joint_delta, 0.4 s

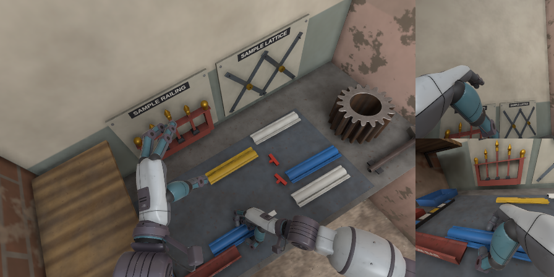R joints 21 31 -48 107 31 -38 48, 505 68 10, -11 60 -79, 97 23 3, 30, tips 24 23 136, 24 93 137, 9 56 79. L joints 28 16 0 140 26 -67 40, 613 138 527, 62 -57 -54, -75 -23 -62, 119, tips 21 14 152, 30 -130 154, 6 -130 154. Torso joints 553. Camera 333 84 1017, 52 -1 -85, -28 -95 -16

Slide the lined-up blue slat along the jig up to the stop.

R506508502516511488500507t498493510i498505510m500499507 Lt500500500i500500500m500500500
